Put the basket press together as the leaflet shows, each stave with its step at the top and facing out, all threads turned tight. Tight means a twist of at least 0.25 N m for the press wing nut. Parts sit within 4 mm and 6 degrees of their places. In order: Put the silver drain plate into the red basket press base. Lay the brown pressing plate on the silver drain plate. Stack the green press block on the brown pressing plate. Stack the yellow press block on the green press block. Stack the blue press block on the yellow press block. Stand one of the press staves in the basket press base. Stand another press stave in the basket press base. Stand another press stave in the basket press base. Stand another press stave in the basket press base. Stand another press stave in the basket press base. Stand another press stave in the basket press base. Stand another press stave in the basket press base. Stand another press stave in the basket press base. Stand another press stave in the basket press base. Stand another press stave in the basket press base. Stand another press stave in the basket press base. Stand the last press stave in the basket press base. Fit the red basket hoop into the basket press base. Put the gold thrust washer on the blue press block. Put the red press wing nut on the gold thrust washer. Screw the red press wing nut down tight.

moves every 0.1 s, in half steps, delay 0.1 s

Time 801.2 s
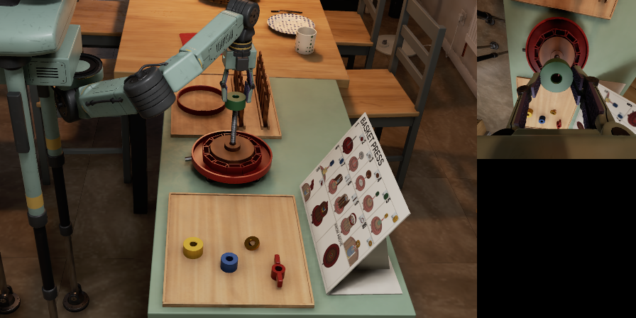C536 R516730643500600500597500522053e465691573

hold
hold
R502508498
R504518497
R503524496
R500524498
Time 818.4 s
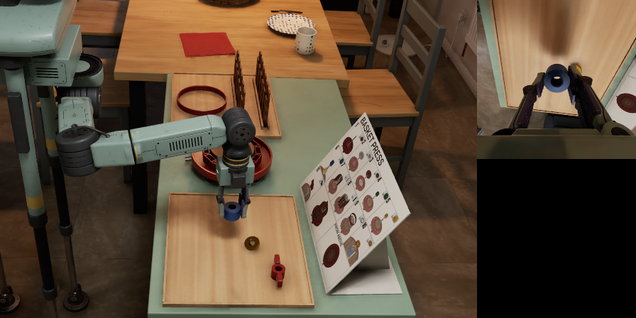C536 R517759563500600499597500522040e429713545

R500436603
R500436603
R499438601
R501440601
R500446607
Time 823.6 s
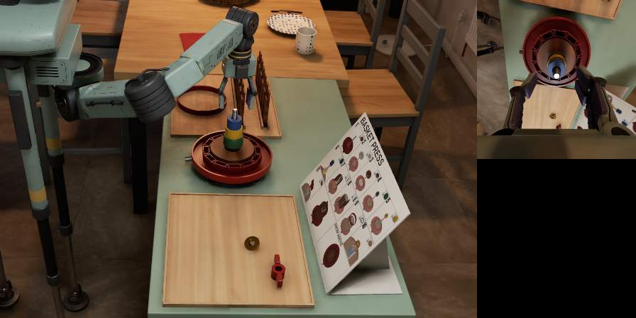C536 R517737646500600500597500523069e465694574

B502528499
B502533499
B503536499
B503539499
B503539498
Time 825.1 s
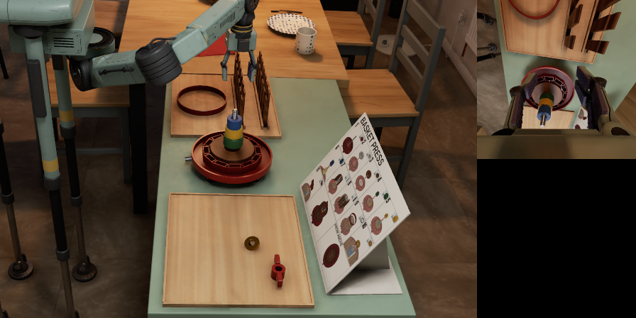C536 R518737684500600500598500522069e465693612

hold
hold
hold
R503508508500502500463
R506518517500504500500
R512532532500510500500e528514518
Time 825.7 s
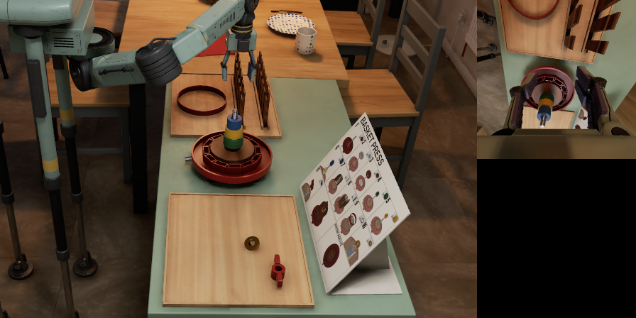C536 R518738684500600500598500521068e466694613

R518544547500514500500e545534524
R521552553500514500500e549538529
R519552551500514498500
R513536538500512498500
R507520523
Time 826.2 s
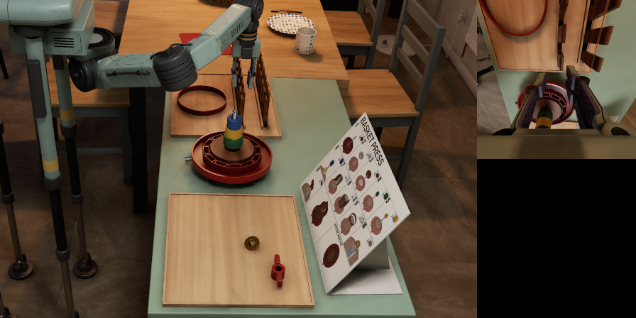C536 R523750697500600500600500509032e477700621

R503510510
hold
hold
R500498500500502500500
hold
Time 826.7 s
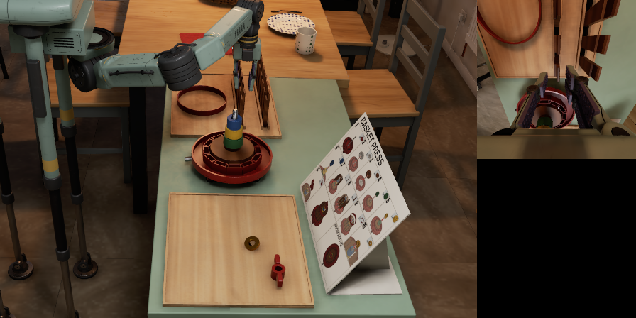C536 R523752699500600500600500507032e478701622

hold
R500508498
R500518498
R502532498
R502542498
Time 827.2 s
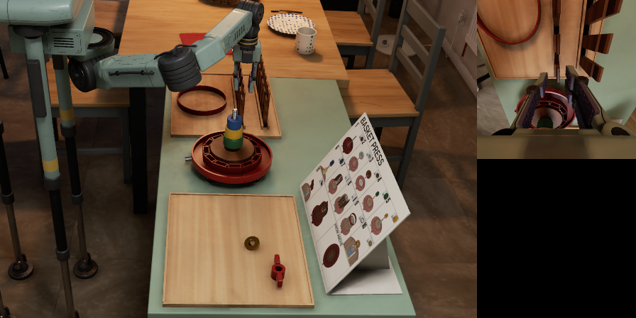C536 R524756699500600500600500506032e479702621

R500544498
R500542498
R500534500
R500524500500500500468
R500512500
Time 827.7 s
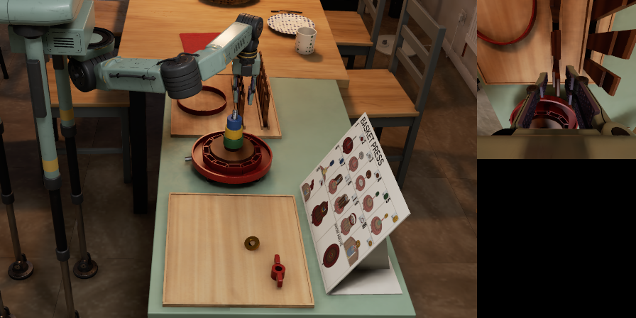C536 R524766699500600500600500506031e480707620

R500506500
hold
hold
hold
R500486500
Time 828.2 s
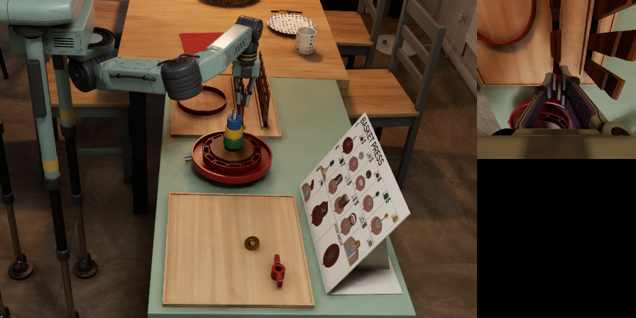C536 R524767699500600500600500506011e480707620

R500472500
R498450500
R500436498500506500500
R503446490500520500500
R504464482500536500500
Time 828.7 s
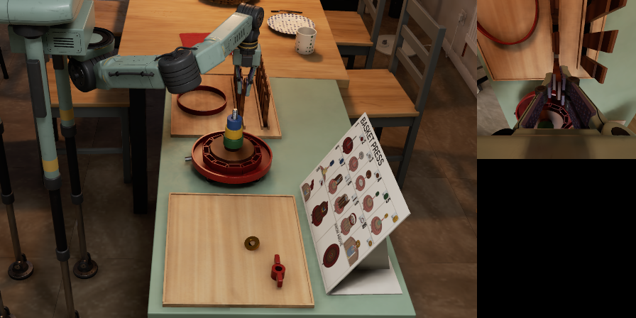C536 R524754698500600500600500500011e478701621

R506478471500558500500e484488486
R507486463500576500500e485506478
R508490457500590500500e479498477
R510490453500600500500e479498477
R510488453500600500500e479500477
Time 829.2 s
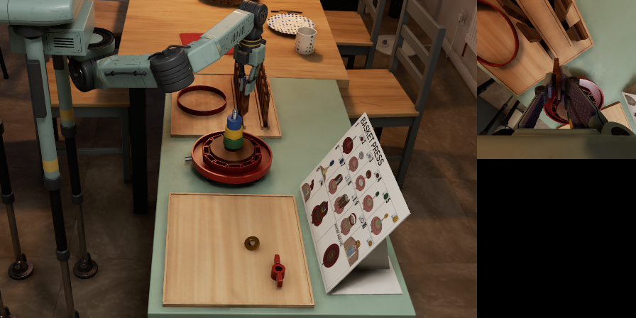C536 R526750688500600500574500433011e472700616

R510488453500602500500e474488480
R511488451500602500500e476492481
R509488451500602500500e481502479
R511490449500600500500
R511492445500598500500e476492483
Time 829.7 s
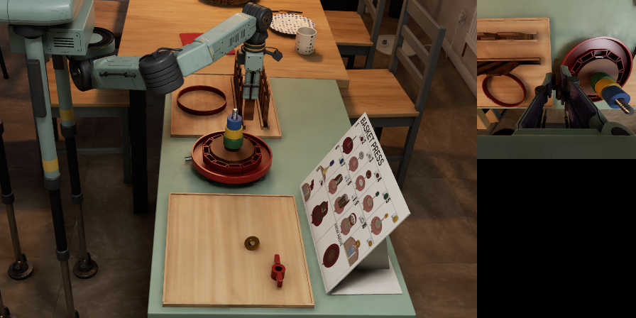C536 R528747676500600500496500400011e467699611

R513496435500592500500e477506477
R515502429500582500500e475504478
R515504435500570500500e476494485
R509502451498554500500
R506502467498536500500
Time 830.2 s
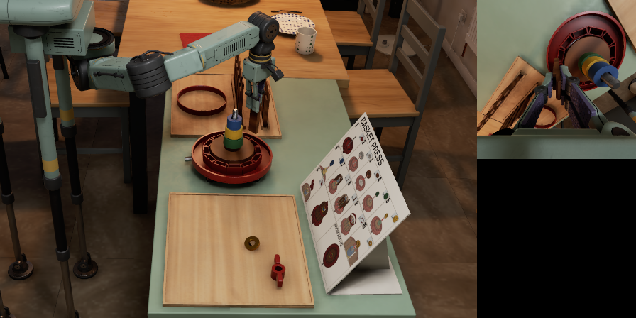C536 R532747658500600500424500434011e459698605

R505502478500522500500
R501500492500510500500
R500500498
hold
hold
R500510500
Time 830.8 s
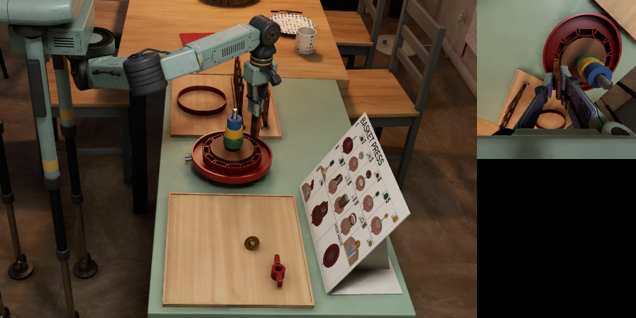C536 R533747655500600500418500443011e458697604

R498522502
R498532502
R500532502
R500530500
R500530500
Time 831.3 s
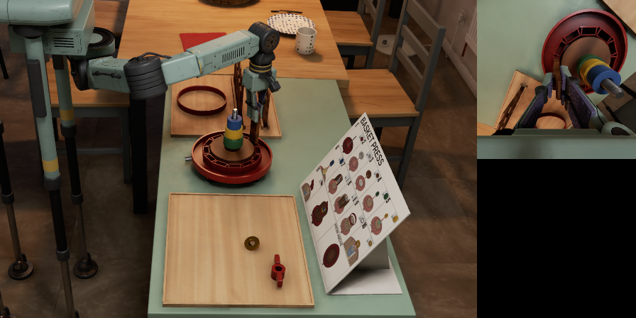C536 R532754655500600500418500443011e459700603

R500528500
R500522500
R500514500
R500506498500500500520
hold
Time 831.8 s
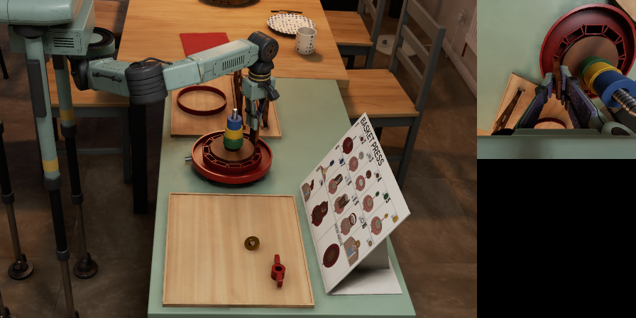C536 R532760655500600500418500443011e459702602

hold
hold
R500498502
hold
hold
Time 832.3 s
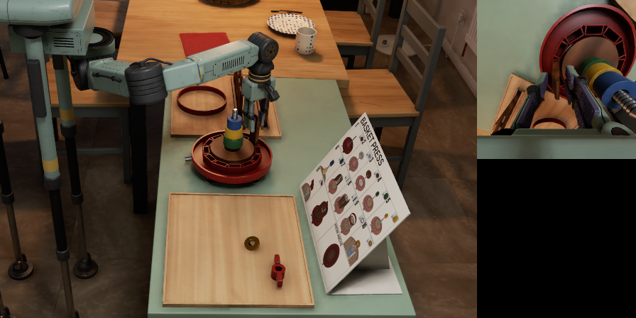C536 R532760655500600500418500443031e459702602

hold
hold
R500488500
R500472500
R500448500
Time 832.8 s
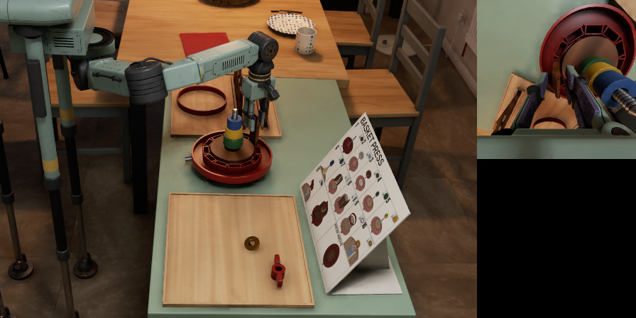C536 R532758655500600500418500443031e459701603

R500432502500496500500
R496440512500484500500
R495458524500468500500
R495472540500448500500
R493480554500432502500
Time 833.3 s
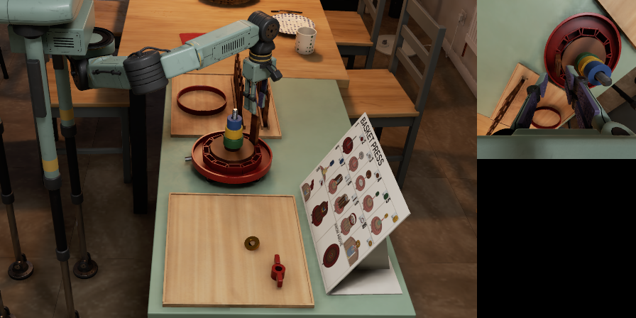C536 R532743659501600500429501429031e460696606

R489488565500416502500
R488494573500404500500
R486506577500398500500e545532524
R486516577500396500500
R488522577500396500500
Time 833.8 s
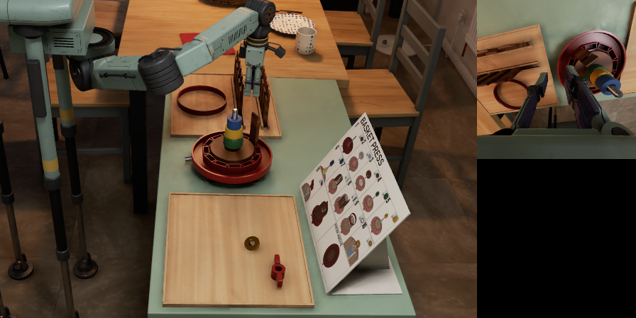C536 R528742678500600500508500400031e471702613

R488522577500398500500
R485524579500398500500
R486524577500398500500e533506539
R489522571502404500500e529498540
R489518567502410500500
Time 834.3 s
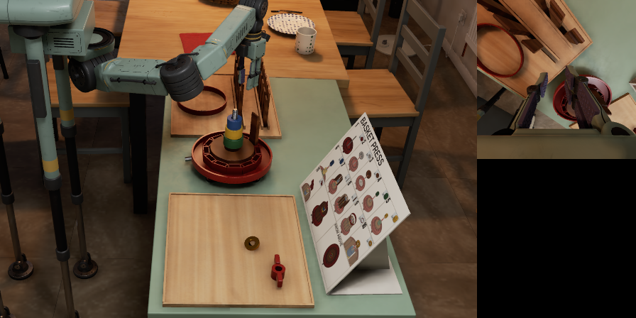C536 R525748699500600499586500450031e482707623

R491516555502426500500
R492514543500442500500
R494508529500460500500
R498504518500476500500
R499502508
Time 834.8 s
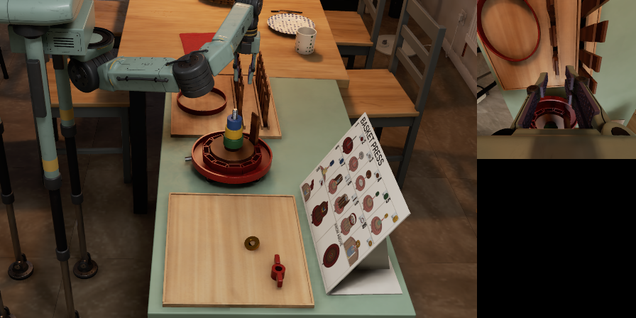C536 R523752711500600500600500504031e487710631

hold
hold
R500508500
R500518500
R500530500
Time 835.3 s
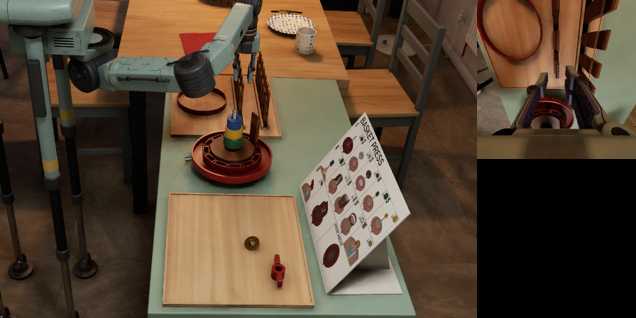C536 R523753711500600500600500506031e488711630

R498540500
R500546500
R500544498
R500534498
R500522500502500500469
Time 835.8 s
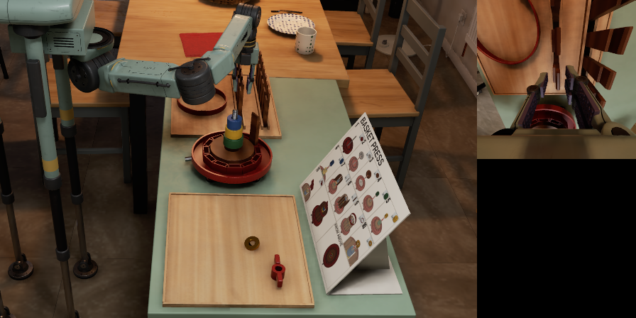C536 R523764711500600500600500506031e488716629

R500512500
R500506500
hold
hold
hold
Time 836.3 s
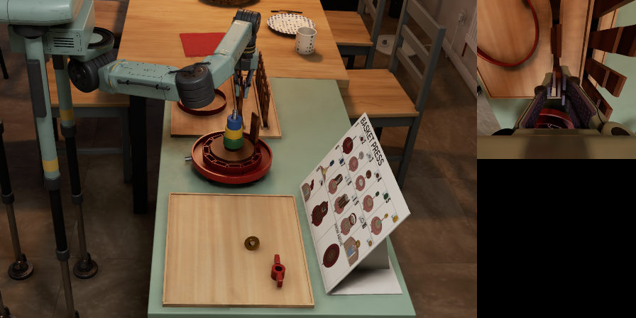C536 R523767711500600500600500506012e488718628

R500488500
R500472500
R500452498
R501438496498504500500
R499444490500516500500
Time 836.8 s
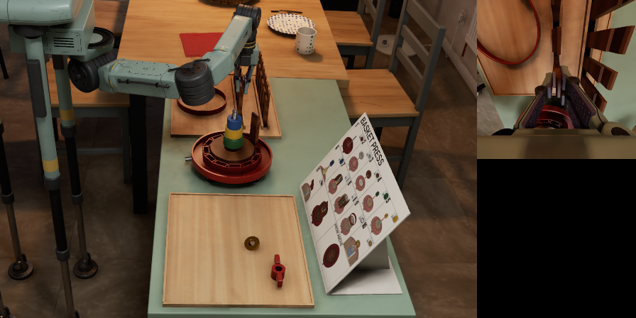C536 R523759711500600500600500506011e488713629

R499462478500532500500
R501476464500552500500
R500482452500568500500
R500484441500584500500
R501484436500592500500
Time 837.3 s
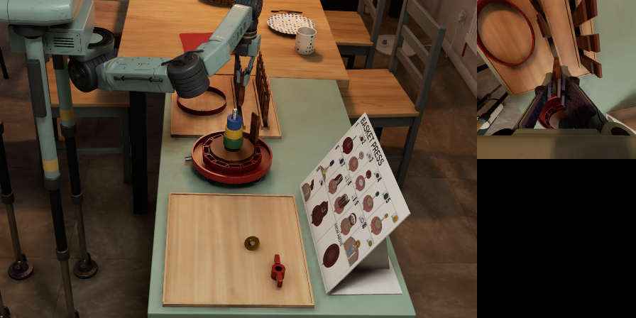C536 R523750702500600500592500461011e480706622

R501482432500598502500
R501482430500600502500e453474459
R502488424500598500500e449478459
R501494415498596500500
R504498412498588502500
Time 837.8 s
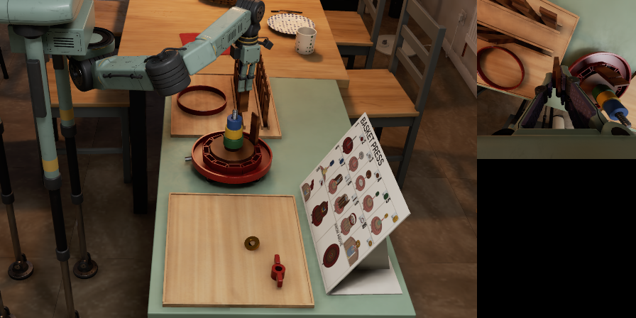C536 R523746682500600500524500403011e466698610

R505502420500576500500
R503504432500564500500e466514465
R501502446500548500500e483526474
R503502464500532500500e486512484
R501502480498518500500e491498495
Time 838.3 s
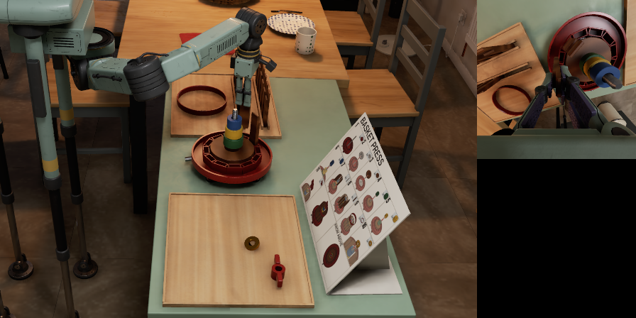C536 R524747663500600501464501407011e457700602

R499500492498508500500
hold
hold
R502510500500500500500
R502522500
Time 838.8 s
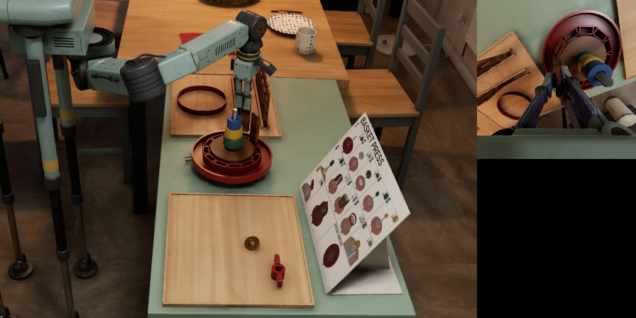C536 R524747662500600500459500409011e457700602

R500530502
R500532502
R500532500
R500530500
R500526500
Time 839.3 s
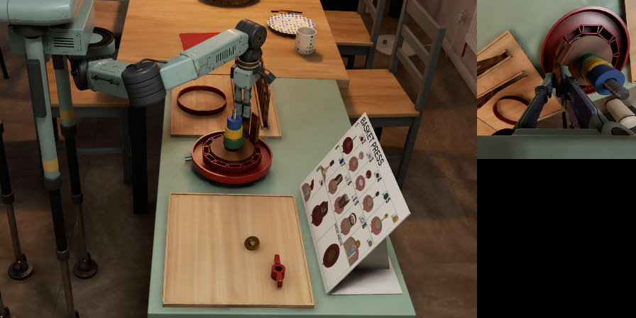C536 R524755662500600500459500409011e458704601

R500522500
R500514498
R502508500500500500520
R502502500
R500498500
